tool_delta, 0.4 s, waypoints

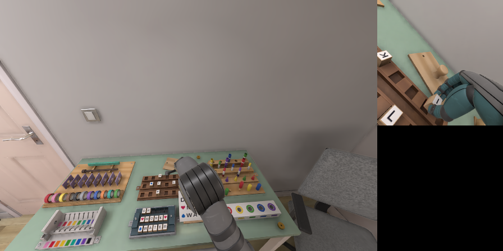R -50 665 507, 0 100 0, -7 0 100, 16, tips 13 24 104, 17 54 105, 3 53 106. Base. Camera 723, 0 53 85, 100 0 0

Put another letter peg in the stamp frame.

R591374483500500500485t502519494i500488496m500492497 B500500500
